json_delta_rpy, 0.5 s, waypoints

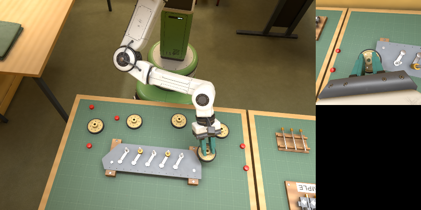R 832 251 108, 57 27 -77, 43 -90 0, 23. Base. Camera 1162 107 949, -50 -9 -86, -20 98 1

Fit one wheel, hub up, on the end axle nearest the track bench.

{"arm": {"position": {"x": 20.5, "y": -86.9, "z": 19.1}, "rotation": {"roll": 0.1, "pitch": 0.1, "yaw": -8.2}, "grip": 0.00}}
